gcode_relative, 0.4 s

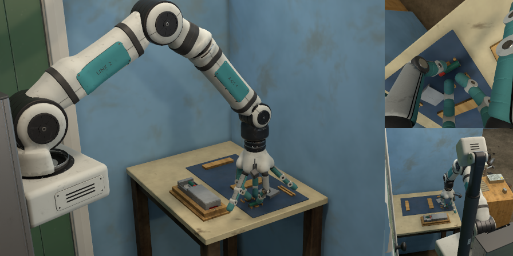R 644 -120 32, 0 0 -100, 24 97 0, 22, tips 0 -19 147, 110 -36 132, 11 16 147, -11 16 147, -111 -36 131. Camera -486 -1097 828, 63 69 -36, 72 -69 -4

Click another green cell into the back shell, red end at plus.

G91 G1 X-0.6 Y0.3 Z-13.9
